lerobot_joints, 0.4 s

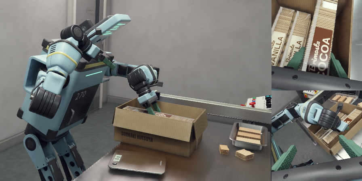R joints 97 56 -11 138 -66 88 35, 307 -178 372, 39 72 -58, 83 -54 -12, 110. L joints 111 0 -84 88 -126 93 83, 543 -88 134, 57 -3 -82, -4 -100 0, 58. Torso joints 441. Camera 951 -1451 575, -35 91 -22, 93 37 6
{"right_j1.pos": 97.2, "right_j2.pos": 55.7, "right_j3.pos": -10.7, "right_j4.pos": 137.9, "right_j5.pos": -65.5, "right_j6.pos": 88.4, "right_j7.pos": 34.5, "right_grip.pos": 100, "left_j1.pos": 111.2, "left_j2.pos": -0.1, "left_j3.pos": -83.6, "left_j4.pos": 88.4, "left_j5.pos": -126.4, "left_j6.pos": 92.8, "left_j7.pos": 83.3, "left_grip.pos": 53, "t1.pos": 441.3}

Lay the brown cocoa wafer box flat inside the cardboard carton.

{"right_j1.pos": 97.1, "right_j2.pos": 55.8, "right_j3.pos": -10.7, "right_j4.pos": 137.9, "right_j5.pos": -65.5, "right_j6.pos": 88.3, "right_j7.pos": 34.5, "right_grip.pos": 100, "left_j1.pos": 106.0, "left_j2.pos": -0.6, "left_j3.pos": -88.0, "left_j4.pos": 87.6, "left_j5.pos": -131.4, "left_j6.pos": 88.9, "left_j7.pos": 85.6, "left_grip.pos": 51, "t1.pos": 441.4}
